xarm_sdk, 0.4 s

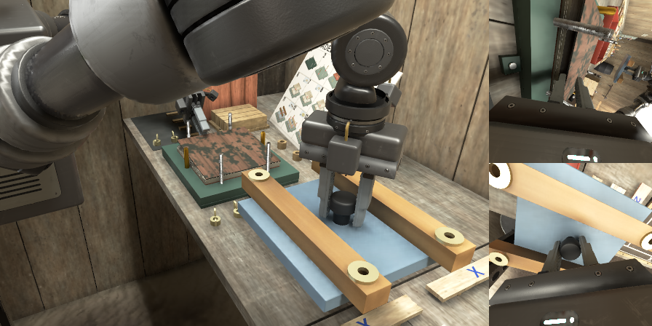R 410 -444 191, 0 0 -100, 55 -84 0, 33. L 491 182 43, -3 -87 -50, -2 -50 87, 19. Base. Camera 94 -754 488, 43 77 -47, 87 -49 0
right.set_servo_cartesian([410.4, -443.8, 191.0, -179.9, -0.3, 33.2])
right.set_gripper_position(255)
left.set_servo_cartesian([490.6, 182.1, 42.8, 119.9, -0.1, -2.0])
left.set_gripper_position(151)
base.move(0.0, 0.0, 0.0)

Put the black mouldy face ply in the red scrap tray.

right.set_servo_cartesian([409.7, -443.2, 194.2, -180.0, -0.3, 33.2])
right.set_gripper_position(0)
left.set_servo_cartesian([488.4, 157.4, 87.6, 119.9, -0.1, -2.0])
left.set_gripper_position(150)
base.move(0.1, 0.0, 0.0)
